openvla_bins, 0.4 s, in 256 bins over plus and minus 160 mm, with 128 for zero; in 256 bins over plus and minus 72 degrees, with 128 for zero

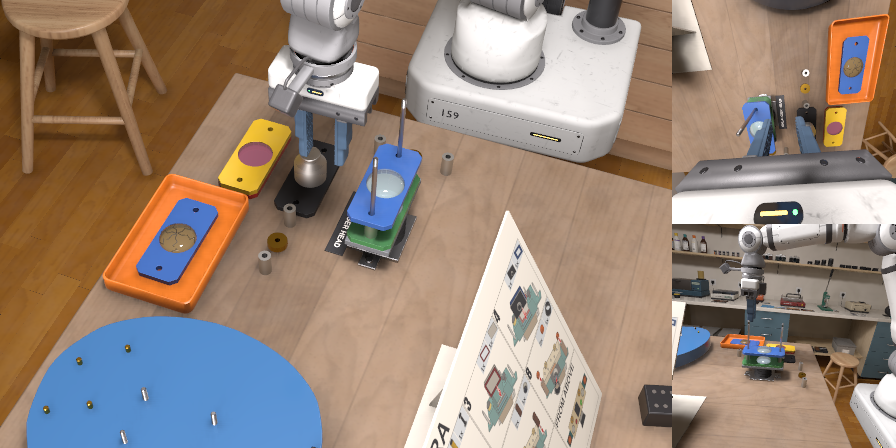R -14 -87 1149, -1 65 76, -94 -27 22, 32. Camera 1011, 2 -64 -76

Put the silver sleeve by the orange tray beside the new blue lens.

86 178 157 128 128 128 75
